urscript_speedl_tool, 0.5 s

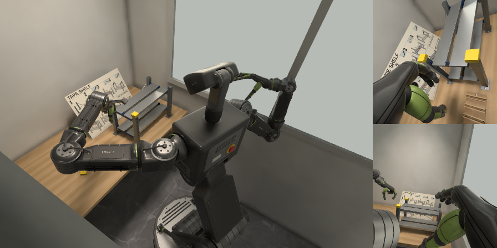R 324 617 921, -76 64 -12, -58 -58 57, 96, tips 15 -12 123, 21 106 124, 4 106 125, -13 107 122, -28 104 102. L -319 800 858, 1 100 0, 15 0 -99, 47, tips 15 -16 124, 24 -78 125, 7 -78 125, -10 -40 66, -22 -39 60. Base. Camera 1863, 6 69 72, 100 -8 0

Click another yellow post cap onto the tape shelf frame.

speedl(in_tool([0.001, 0.000, 0.000, 0.00, 0.00, 0.00]), a=5) # right
rq_move(0) # right
set_thumb([0.000, 0.000, 0.000]) # right
set_index([0.000, 0.000, 0.000]) # right
set_middle([0.000, 0.000, 0.000]) # right
set_ring([0.000, 0.000, 0.000]) # right
set_little([0.000, 0.000, 0.000]) # right
speedl(in_tool([-0.151, 0.075, 0.062, 0.01, 0.00, -0.70]), a=5) # left
rq_move(130) # left
set_thumb([0.000, 0.000, 0.000]) # left
set_index([0.000, 0.000, 0.000]) # left
set_middle([0.000, 0.000, 0.000]) # left
set_ring([0.000, 0.000, 0.000]) # left
set_little([0.000, 0.000, 0.000]) # left
set_base([0.000, 0.000, 0.000])
